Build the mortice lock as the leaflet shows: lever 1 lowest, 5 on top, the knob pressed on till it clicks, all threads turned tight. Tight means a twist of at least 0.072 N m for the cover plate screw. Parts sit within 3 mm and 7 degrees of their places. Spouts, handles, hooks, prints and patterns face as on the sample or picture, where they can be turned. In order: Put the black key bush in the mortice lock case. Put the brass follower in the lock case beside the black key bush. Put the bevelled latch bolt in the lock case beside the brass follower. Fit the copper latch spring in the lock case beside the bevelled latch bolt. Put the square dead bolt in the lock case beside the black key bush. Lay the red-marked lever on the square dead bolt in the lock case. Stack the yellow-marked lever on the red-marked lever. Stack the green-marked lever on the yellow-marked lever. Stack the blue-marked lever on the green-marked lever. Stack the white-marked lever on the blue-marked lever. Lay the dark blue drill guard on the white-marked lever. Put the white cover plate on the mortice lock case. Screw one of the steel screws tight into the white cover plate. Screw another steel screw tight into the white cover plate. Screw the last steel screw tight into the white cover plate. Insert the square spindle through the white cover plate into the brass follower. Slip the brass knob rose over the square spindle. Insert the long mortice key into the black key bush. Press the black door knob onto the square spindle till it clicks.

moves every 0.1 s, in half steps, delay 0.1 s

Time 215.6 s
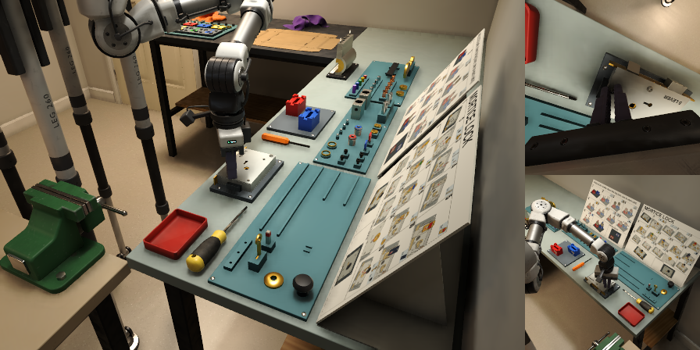C534 R482625434499600501491499600008e496539520

R500500500500616500500
R500500500500616500500
R500498500500618500500
R500498500500618500500
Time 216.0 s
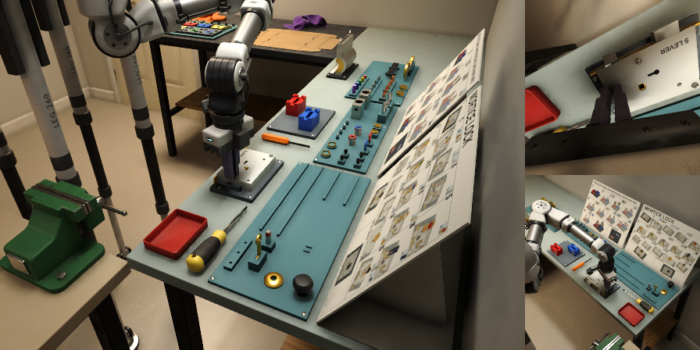C534 R482625434499600501570500571008e496540520

R500498500500608500500
R500498500501568498500
hold
R500498500500504500500
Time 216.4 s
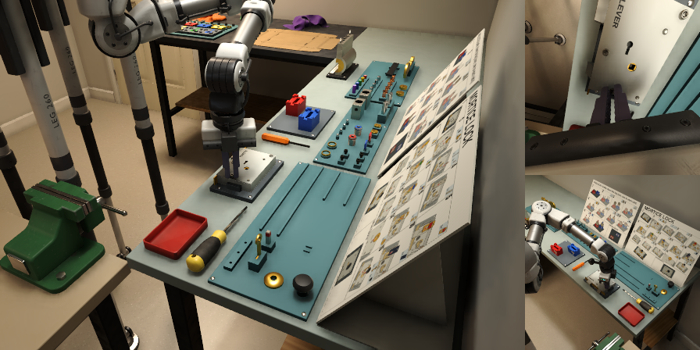C534 R482625434499600501600501507008e496540520

hold
hold
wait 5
R500496500498500499510
R500496500498500499505
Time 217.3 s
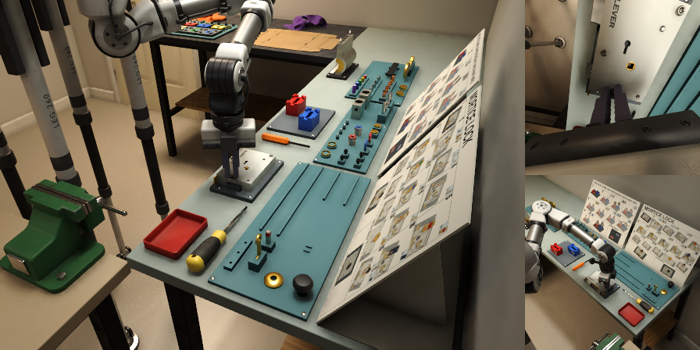C534 R482625434499600501600501505008e496540520

R500496500500500500500
hold
R500502500500474500500
R500502500500428500500
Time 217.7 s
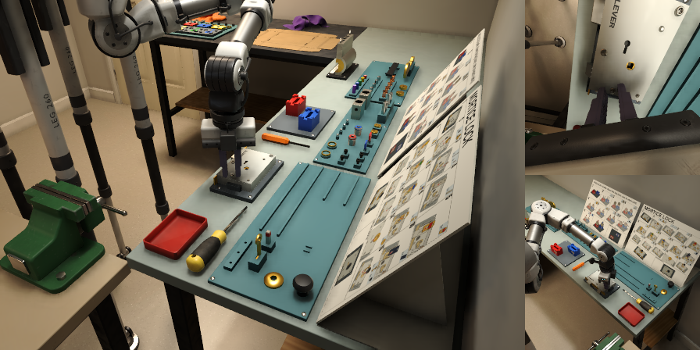C534 R482624434499600501600500505013e496540520

R500500500500396500500
R500500500500386500500
R500502500500384500500e501502498
R500502500500382500500
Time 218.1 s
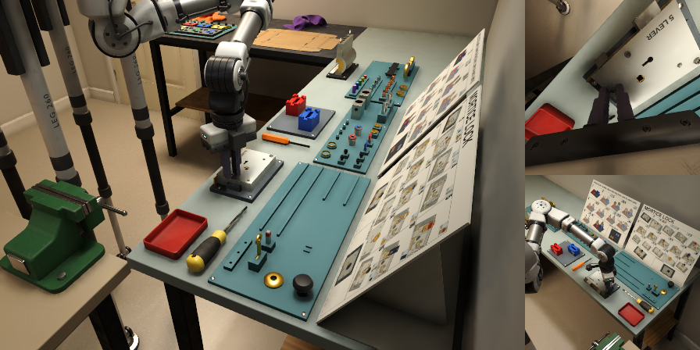C534 R482624434500600501575500566013e496539520

R500500500500382500500
R500500500500384500500
R500500500500384500500
R500500500500384500500
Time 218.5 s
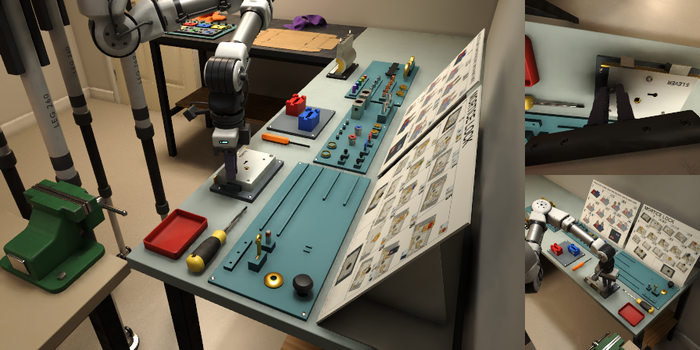C534 R482624434500600501498499600013e496539520

R500500500500384500500
R500500500498384499500e499502502
R500500500498384499500
R500500500500382500500
